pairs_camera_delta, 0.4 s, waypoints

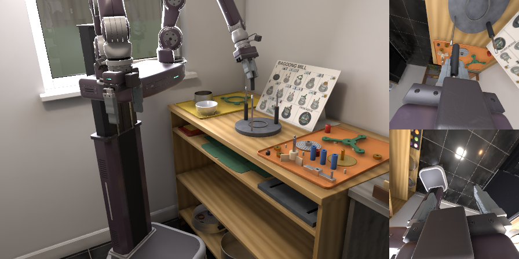R -190 -45 898, 5 93 36, -48 34 -81, 94. L 253 -236 1399, 29 95 -6, 86 -23 46, 19. Base. Camera 572, -5 -93 -36

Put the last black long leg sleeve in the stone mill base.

R: position x=+0 y=+0 z=+0 rotation rx=+0.0 ry=+0.0 rz=+0.0 | L: position x=-2 y=+16 z=-14 grip=-19 | base forward=+0 left=+0 turn_left=+0.0
